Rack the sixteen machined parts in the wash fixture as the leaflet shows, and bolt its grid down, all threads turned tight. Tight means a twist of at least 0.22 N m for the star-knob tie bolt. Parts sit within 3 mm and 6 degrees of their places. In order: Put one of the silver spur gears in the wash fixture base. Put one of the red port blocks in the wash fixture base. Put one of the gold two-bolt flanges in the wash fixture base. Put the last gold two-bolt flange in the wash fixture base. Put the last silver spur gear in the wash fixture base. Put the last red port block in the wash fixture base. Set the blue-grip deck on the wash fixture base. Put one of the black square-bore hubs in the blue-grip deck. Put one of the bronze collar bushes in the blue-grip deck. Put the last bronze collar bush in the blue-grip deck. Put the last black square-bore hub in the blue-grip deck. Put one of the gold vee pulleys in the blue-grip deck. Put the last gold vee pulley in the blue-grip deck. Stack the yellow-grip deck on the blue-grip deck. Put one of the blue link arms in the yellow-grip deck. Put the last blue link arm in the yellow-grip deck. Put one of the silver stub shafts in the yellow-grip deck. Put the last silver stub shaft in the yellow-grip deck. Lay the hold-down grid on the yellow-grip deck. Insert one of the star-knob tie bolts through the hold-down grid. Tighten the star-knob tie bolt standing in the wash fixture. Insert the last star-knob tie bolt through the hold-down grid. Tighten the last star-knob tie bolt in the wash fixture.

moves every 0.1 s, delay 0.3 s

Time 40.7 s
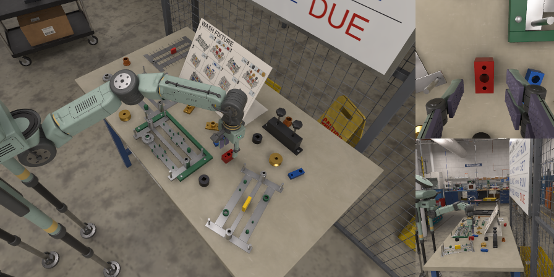C555 R520726398500600500439500579052e434671423

R500523499
R500519500
R500510500
R500503500
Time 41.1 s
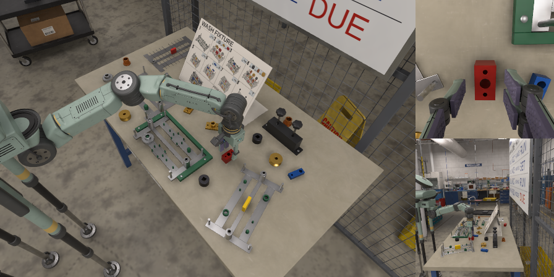C555 R520731398500600500437500578044e434673424

hold
hold
R500500500500500500474
hold
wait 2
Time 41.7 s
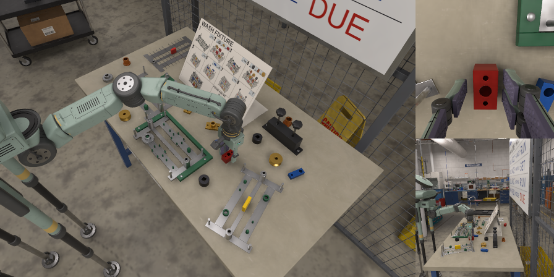C555 R520735398500600500437500578044e434676425

hold
hold
hold
hold
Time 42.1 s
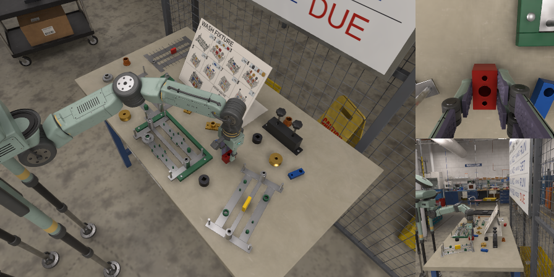C555 R520735398500600500437500578028e434676425

R496492502500502500500
R490477505500506500500e492484507
R478466510500516500500e481476518
R462463516500531500500e470476532
